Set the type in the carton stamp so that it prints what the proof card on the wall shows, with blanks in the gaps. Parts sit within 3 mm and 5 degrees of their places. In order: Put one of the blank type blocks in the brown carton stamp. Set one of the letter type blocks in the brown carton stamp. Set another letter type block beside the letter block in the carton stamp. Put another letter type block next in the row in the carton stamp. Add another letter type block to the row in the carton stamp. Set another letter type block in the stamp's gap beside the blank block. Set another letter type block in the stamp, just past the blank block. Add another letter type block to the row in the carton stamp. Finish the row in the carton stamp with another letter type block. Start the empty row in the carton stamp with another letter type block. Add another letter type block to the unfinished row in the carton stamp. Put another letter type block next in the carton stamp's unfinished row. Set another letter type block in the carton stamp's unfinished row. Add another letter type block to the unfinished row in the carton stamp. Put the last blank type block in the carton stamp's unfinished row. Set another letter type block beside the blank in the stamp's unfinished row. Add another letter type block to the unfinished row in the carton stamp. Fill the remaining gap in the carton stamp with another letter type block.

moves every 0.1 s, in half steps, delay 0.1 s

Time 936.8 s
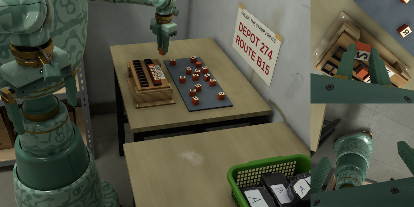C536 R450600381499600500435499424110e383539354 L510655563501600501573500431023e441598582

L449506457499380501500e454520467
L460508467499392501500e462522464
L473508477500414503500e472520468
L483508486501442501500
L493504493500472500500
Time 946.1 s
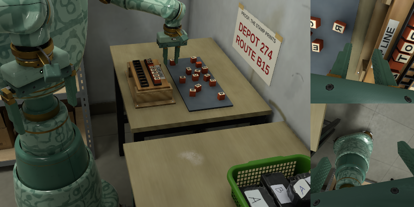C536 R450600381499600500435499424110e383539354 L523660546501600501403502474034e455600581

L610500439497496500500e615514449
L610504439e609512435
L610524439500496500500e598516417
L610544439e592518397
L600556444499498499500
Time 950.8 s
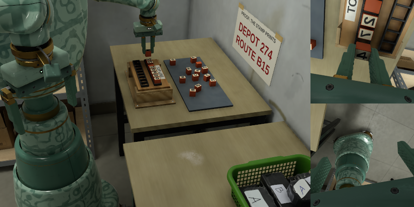C536 R450600381499600500435500424110e383539354 L497659565502600501403502477023e425594580

L500528500
L500518500
L500512500
hold
hold
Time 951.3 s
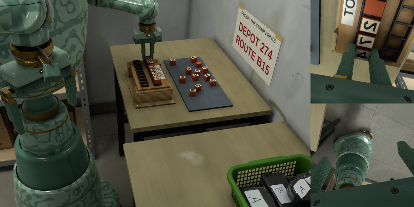C536 R450600381499600500435500424110e383539354 L497665565503600500403503477023e425597577

L499502501500500500511
hold
hold
L500498500
L500494500
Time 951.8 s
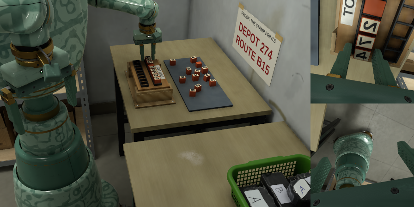C536 R450600381499600500435500424110e383539354 L497666565503600500403503477034e424597577

L500476500e500494506
L503458500e502488513
L513466495
L529486489500504503500
L557498477500506503500
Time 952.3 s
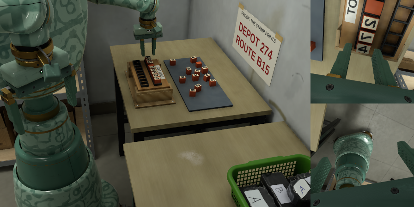C536 R450600381499600500435500424110e383539354 L498660564503600501403503477034e425595579

L583502468499508501500
L599512462499510501500e609530496
L604526461499510501500e614534482
L599550462500510500500e605538465
L584568467500510500500e587536455
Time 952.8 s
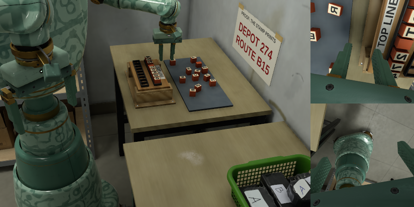C536 R450600381499600500435500424110e383539354 L519662556501600500401501485034e450601580

L563560474500508500500e563528457
L541538483500506500500
L518518492
L506506497
hold
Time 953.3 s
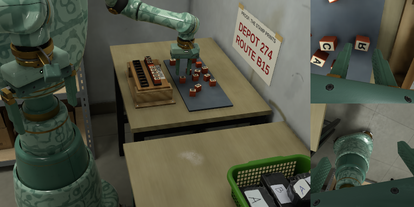C536 R450600381499600500435500424110e383539354 L534674551499600500400499491034e465607571

hold
L499518499500500497500
L500534497501500496500
L500532497
L501518499500500497466
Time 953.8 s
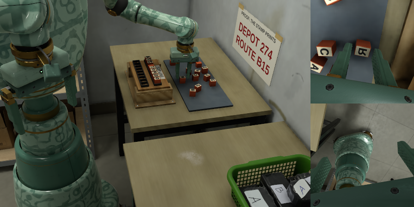C536 R450600381499600500435500424110e383539354 L534679550501600500400501491034e465608570

L500506500
hold
hold
L500496500
L500476500
L499452499
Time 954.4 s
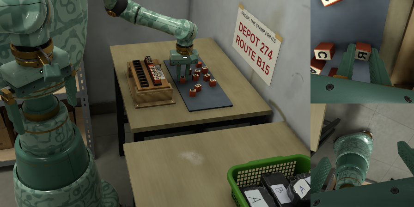C536 R450600381499600500435500424110e383539354 L534680550502600500400502491023e464609569

L488430492501498501500e491486521
L475420482500496503500
L454420464499494501500
L434428451499494501500
L418448438500494503500e461492515
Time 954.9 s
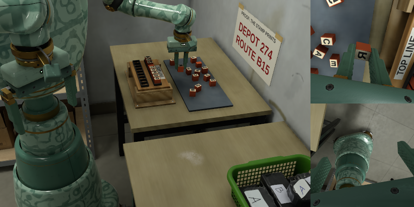C536 R450600381499600500435499424110e383539354 L529663546502600500401503488023e461605575

L411468432500492503500e459500502
L408486429499492501500e457506495
L409496430499492501500e459510488
L416504434499492501500e461516483
L429506444499494501500e465516478
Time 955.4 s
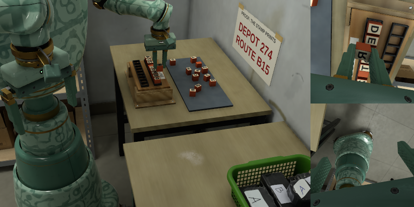C536 R450600381499600500435499424110e383539354 L507656529502600501402503482023e450605576

L448508459499494501500
L465508473
L481506488
L493502496
hold
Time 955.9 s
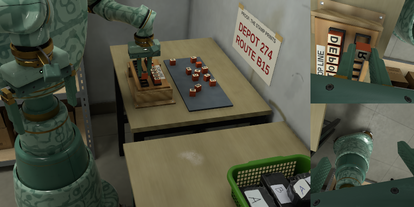C536 R450600381499600500435500424110e383539354 L494658520502600501403502478023e443608572

hold
L501516501499500499500
L501534501498500496500
L500536500
L500528500
